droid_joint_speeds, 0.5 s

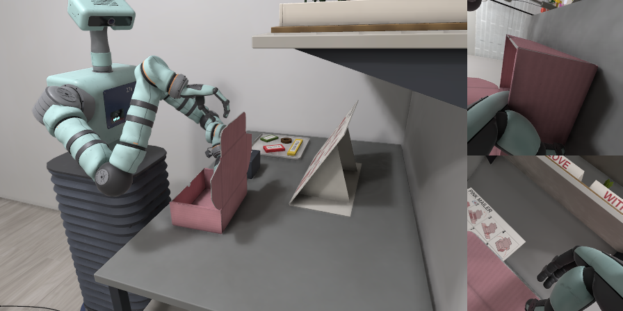R joints 56 28 -9 125 72 -127 81, 514 -126 331, 39 19 -90, 90 14 42, 26, tips 13 20 104, 17 58 106, 3 58 105. L joints 40 36 -48 109 59 -64 -15, 466 36 23, 50 2 -86, -5 100 0, 26, tips 13 -20 105, 18 -59 106, 4 -59 106. Torso joints 278. Base. Camera 881 -917 578, -35 85 -39, 93 37 -3

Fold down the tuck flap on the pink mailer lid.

[-0.09, -0.09, -0.19, -0.14, -0.46, 0.29, -0.04, 0.67, 0.000, 0.000, 0.000, 0.000, 0.000, 0.000, 0.000, 0.000, 0.000, 0.00, 0.00, 0.00, 0.00, 0.00, 0.00, 0.00, 0.68, 0.000, 0.000, 0.000, 0.000, 0.000, 0.000, 0.000, 0.000, 0.000, 0.000, 0.000, 0.000, 0.000]
